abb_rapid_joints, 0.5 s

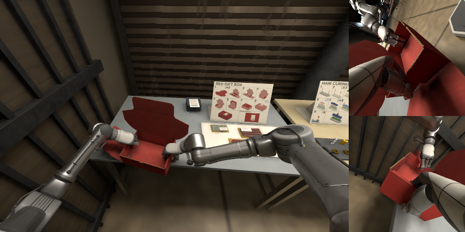R joints 64 32 -100 98 42 -19 26, 541 67 32, 2 10 -99, 20 97 10, 16, tips 16 34 134, 25 68 135, 6 66 135, -11 65 131. L joints 16 36 -12 96 72 -69 -90, 629 305 48, 49 -5 -87, 10 100 0, 0, tips 18 -41 123, 19 -58 124, 7 -49 66, -11 -47 60. Torso joints 822. Base. Head 5 41. Camera 139 9 728, 75 6 -66, 8 -100 0
T_ROB_R: MoveAbsJ [64.2,32.2,-100.3,97.8,42.5,-18.9,26.4], vmax, fine, tool0;
T_ROB_R: g_MoveTo 16.4;
T_ROB_R: Set_thumb [15.9,34.2,134.1];
T_ROB_R: Set_index [24.9,67.9,135.3];
T_ROB_R: Set_middle [6.3,65.8,134.9];
T_ROB_R: Set_ring [-10.9,65.2,130.9];
T_ROB_L: MoveAbsJ [16.4,36.4,-12.0,95.8,72.1,-69.4,-89.8], vmax, fine, tool0;
T_ROB_L: g_MoveTo 0.0;
T_ROB_L: Set_thumb [18.0,-41.1,122.9];
T_ROB_L: Set_index [19.5,-58.2,123.8];
T_ROB_L: Set_middle [7.0,-49.3,66.5];
T_ROB_L: Set_ring [-10.7,-46.7,60.3];
Set_torso [822.1];
Set_base [0.0,0.0,0.0];
Set_head [4.7,41.3];

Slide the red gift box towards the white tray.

T_ROB_R: MoveAbsJ [65.6,31.5,-101.2,97.7,43.7,-20.4,26.8], vmax, fine, tool0;
T_ROB_R: g_MoveTo 7.2;
T_ROB_R: Set_thumb [16.3,35.8,134.2];
T_ROB_R: Set_index [24.9,58.7,135.4];
T_ROB_R: Set_middle [6.3,60.7,135.1];
T_ROB_R: Set_ring [-10.9,60.2,131.0];
T_ROB_L: MoveAbsJ [16.4,36.6,-11.9,96.0,72.2,-69.5,-89.6], vmax, fine, tool0;
T_ROB_L: g_MoveTo 1.7;
T_ROB_L: Set_thumb [17.2,-36.8,122.4];
T_ROB_L: Set_index [19.0,-63.7,123.1];
T_ROB_L: Set_middle [7.0,-46.8,73.3];
T_ROB_L: Set_ring [-10.7,-44.9,65.7];
Set_base [0.2,0.1,0.0];
